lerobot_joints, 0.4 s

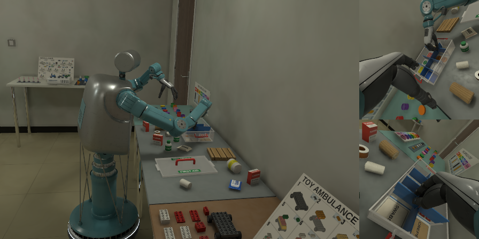R joints 71 16 -39 73 74 -87 -39, 590 -66 860, -7 4 -100, 20 98 3, 0, tips 16 41 124, 22 53 125, 4 54 125. L joints 85 46 -42 125 76 -95 33, 475 159 1018, 0 0 -100, -82 57 -1, 96, tips 15 12 123, 21 -106 124, 4 -106 125. Torso joints 200. Base. Camera -259 -1683 1482, 40 87 -30, 92 -40 7
{"right_j1.pos": 71.2, "right_j2.pos": 15.7, "right_j3.pos": -39.0, "right_j4.pos": 72.6, "right_j5.pos": 73.8, "right_j6.pos": -86.8, "right_j7.pos": -39.0, "right_grip.pos": 0, "right_thumb_x.pos": 15.8, "right_thumb_y.pos": 41.3, "right_thumb_z.pos": 124.0, "right_index_x.pos": 22.1, "right_index_y.pos": 53.4, "right_index_z.pos": 125.1, "right_middle_x.pos": 4.0, "right_middle_y.pos": 53.9, "right_middle_z.pos": 124.9, "left_j1.pos": 84.8, "left_j2.pos": 46.2, "left_j3.pos": -42.1, "left_j4.pos": 125.3, "left_j5.pos": 76.1, "left_j6.pos": -95.0, "left_j7.pos": 33.2, "left_grip.pos": 100, "left_thumb_x.pos": 15.2, "left_thumb_y.pos": 12.0, "left_thumb_z.pos": 123.1, "left_index_x.pos": 21.2, "left_index_y.pos": -105.7, "left_index_z.pos": 124.2, "left_middle_x.pos": 4.1, "left_middle_y.pos": -106.2, "left_middle_z.pos": 125.3, "t1.pos": 200.5, "forward.pos": 0.0, "left.pos": 0.0, "turn_left.pos": 0.0}

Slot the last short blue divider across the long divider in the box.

{"right_j1.pos": 69.8, "right_j2.pos": 16.1, "right_j3.pos": -39.3, "right_j4.pos": 73.7, "right_j5.pos": 72.8, "right_j6.pos": -85.2, "right_j7.pos": -39.7, "right_grip.pos": 1, "right_thumb_x.pos": 17.9, "right_thumb_y.pos": 62.5, "right_thumb_z.pos": 114.7, "right_index_x.pos": 20.1, "right_index_y.pos": 38.9, "right_index_z.pos": 118.5, "right_middle_x.pos": 4.9, "right_middle_y.pos": 46.9, "right_middle_z.pos": 121.5, "left_j1.pos": 84.8, "left_j2.pos": 46.2, "left_j3.pos": -42.2, "left_j4.pos": 125.3, "left_j5.pos": 76.1, "left_j6.pos": -95.0, "left_j7.pos": 33.2, "left_grip.pos": 100, "left_thumb_x.pos": 15.2, "left_thumb_y.pos": 12.0, "left_thumb_z.pos": 123.1, "left_index_x.pos": 21.2, "left_index_y.pos": -105.7, "left_index_z.pos": 124.2, "left_middle_x.pos": 4.1, "left_middle_y.pos": -106.2, "left_middle_z.pos": 125.3, "t1.pos": 200.5, "forward.pos": 0.0, "left.pos": 0.0, "turn_left.pos": 0.0}
